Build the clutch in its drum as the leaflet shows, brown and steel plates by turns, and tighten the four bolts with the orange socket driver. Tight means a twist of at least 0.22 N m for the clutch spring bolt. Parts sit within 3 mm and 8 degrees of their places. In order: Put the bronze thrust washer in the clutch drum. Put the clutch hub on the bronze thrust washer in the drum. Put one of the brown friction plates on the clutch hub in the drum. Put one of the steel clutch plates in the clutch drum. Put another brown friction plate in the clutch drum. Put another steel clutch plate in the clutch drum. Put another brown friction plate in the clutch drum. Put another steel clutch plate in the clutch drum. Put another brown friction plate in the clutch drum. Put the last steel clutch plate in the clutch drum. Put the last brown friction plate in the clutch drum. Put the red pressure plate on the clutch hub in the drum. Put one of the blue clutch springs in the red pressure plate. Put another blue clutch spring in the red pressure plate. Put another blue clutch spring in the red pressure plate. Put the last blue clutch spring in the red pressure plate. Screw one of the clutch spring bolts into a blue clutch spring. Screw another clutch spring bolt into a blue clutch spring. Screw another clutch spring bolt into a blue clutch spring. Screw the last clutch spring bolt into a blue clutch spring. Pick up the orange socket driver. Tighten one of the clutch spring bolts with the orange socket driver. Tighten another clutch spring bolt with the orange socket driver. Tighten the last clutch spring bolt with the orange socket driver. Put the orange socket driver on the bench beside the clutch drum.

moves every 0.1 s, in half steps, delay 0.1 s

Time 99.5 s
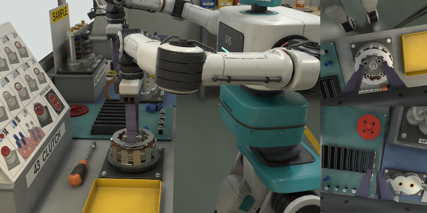C522 R461601589501600503504496600017e519550630 L481619484500600500495500400058e509549415

R500522500 L500506500
R500540500 L500512500
R500544500 L498516501
R500538500 L498514501
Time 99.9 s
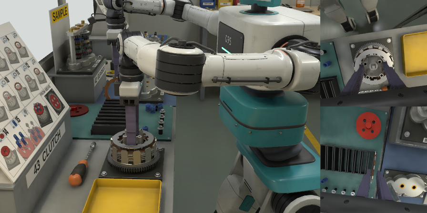C522 R460607589501600504505496600017e519551630 L481621484500600500495500400058e509550415

R500524500
hold
hold
R500498500500500500483 L502500499500500500493
hold
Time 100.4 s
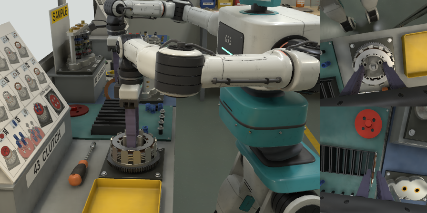C522 R461611589501600504504496600017e520553631 L481623484500600500495500400058e509551415

L500500500
hold
hold
hold
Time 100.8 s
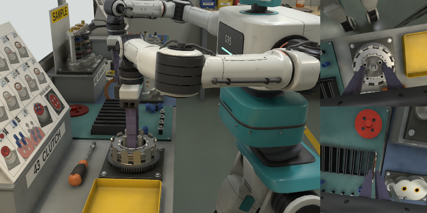C522 R461611589501600504504496600002e520553631 L481623484500600500495500400051e509551415

R500496500 L500496500
R500472497 L500472500
R500442497 L498446501503500500503
R500416497 L492432512511496498500
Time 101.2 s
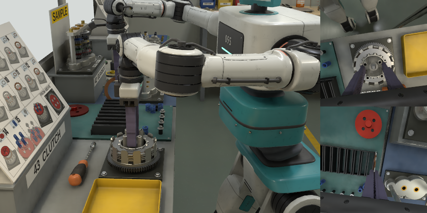C522 R460609589501600504505496600002e520552631 L481620484500600500495500400051e509550415

R499400496 L483430523520494496500
R499392496500500500500e486462483 L474442534527492495500
R501396489498500501500e489450481 L470458539532490494500
R501420465490500501500e489458481 L469466540534488494500
